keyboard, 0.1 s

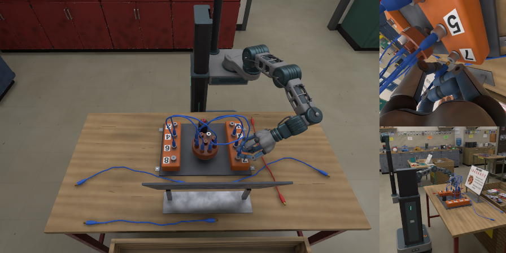R 242 860 529, -79 59 -15, 25 9 -96, 10, tips 0 -16 160, -15 0 130, 0 13 156, 23 0 97. Base. Camera 990, 0 78 62, 100 0 0

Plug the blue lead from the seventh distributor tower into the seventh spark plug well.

> f2 x10
